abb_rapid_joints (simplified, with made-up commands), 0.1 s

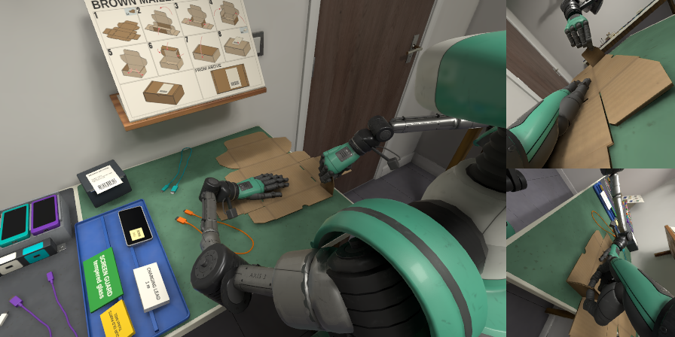R joints 73 67 -80 127 77 -45 -32, 417 -110 897, 32 -3 -95, 9 100 0, 0, tips 18 38 106, 19 51 108, 6 44 69, -10 40 61, -21 39 56. L joints 53 29 -55 60 119 -70 -92, 520 63 795, -4 -45 -89, 8 89 -45, 30, tips 55 -104 74, 26 -144 97, 4 -154 102, -18 -145 97, -40 -123 85. Torso joints 251. Base. Camera -32 432 1502, 66 -39 -64, -52 -86 -2
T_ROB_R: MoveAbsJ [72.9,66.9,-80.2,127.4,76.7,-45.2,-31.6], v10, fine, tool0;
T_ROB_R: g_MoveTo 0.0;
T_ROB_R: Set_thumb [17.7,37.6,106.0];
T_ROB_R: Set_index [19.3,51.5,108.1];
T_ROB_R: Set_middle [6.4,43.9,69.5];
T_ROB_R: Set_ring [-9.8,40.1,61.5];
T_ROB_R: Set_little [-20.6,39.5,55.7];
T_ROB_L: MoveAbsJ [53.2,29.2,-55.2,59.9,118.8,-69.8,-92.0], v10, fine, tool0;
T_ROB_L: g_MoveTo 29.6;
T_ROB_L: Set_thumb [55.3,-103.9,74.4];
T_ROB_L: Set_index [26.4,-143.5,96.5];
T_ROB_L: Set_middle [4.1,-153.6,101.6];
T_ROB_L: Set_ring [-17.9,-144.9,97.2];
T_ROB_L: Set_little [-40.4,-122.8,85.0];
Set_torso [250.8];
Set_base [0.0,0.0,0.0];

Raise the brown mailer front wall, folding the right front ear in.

T_ROB_R: MoveAbsJ [74.5,63.7,-78.8,121.3,84.4,-48.6,-36.0], v300, fine, tool0;
T_ROB_R: Set_thumb [20.0,57.4,92.9];
T_ROB_R: Set_index [23.7,31.5,92.0];
T_ROB_R: Set_middle [6.4,43.9,66.5];
T_ROB_R: Set_ring [-9.8,40.1,58.5];
T_ROB_R: Set_little [-20.6,39.5,53.7];
T_ROB_L: MoveAbsJ [53.2,28.9,-56.5,59.3,116.8,-68.9,-91.7], v150, fine, tool0;
T_ROB_L: g_MoveTo 14.9;
T_ROB_L: Set_thumb [56.6,-103.0,76.4];
T_ROB_L: Set_index [25.8,-136.7,103.5];
T_ROB_L: Set_middle [4.7,-144.6,110.8];
T_ROB_L: Set_ring [-17.4,-140.0,102.5];
T_ROB_L: Set_little [-40.5,-122.7,85.1];
